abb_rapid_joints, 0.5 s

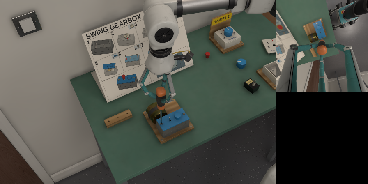R joints 96 14 -91 87 -85 89 124, 479 95 244, 2 3 -100, -63 77 1, 25, tips 0 -22 198, 17 11 198, -13 5 198. Torso joints 450. Base. Camera -60 374 1055, 57 -22 -79, -44 -89 -7
MoveAbsJ [96.0,13.6,-90.7,87.0,-85.1,89.3,124.0], vmax, fine, tool0;
g_MoveTo 24.6;
Set_thumb [0.0,-22.0,198.4];
Set_index [17.0,11.1,198.3];
Set_middle [-12.9,5.2,197.7];
Set_torso [450.3];
Set_base [0.0,0.0,0.0];

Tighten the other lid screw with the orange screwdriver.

MoveAbsJ [97.0,13.3,-91.0,86.9,-84.9,89.5,149.1], vmax, fine, tool0;
g_MoveTo 9.4;
Set_thumb [0.0,6.0,188.4];
Set_index [-12.1,-14.8,182.3];
Set_middle [9.2,-9.8,187.7];
Set_base [0.0,0.1,0.0];
